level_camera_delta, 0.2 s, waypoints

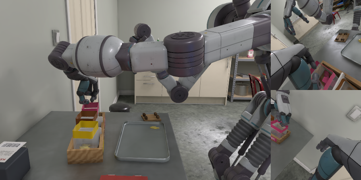R -75 209 1194, 0 100 0, -99 0 -10, 119, tips 21 -14 152, 30 130 154, 6 130 155. L -204 300 911, 1 100 2, -37 2 -93, 7, tips 24 -37 133, 27 -74 136, 9 -56 81. Base. Camera 418, 0 26 97, 100 0 0

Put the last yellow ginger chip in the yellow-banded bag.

R500500500 L505495499500500500508t500506500i499491500m500501506 B500499500
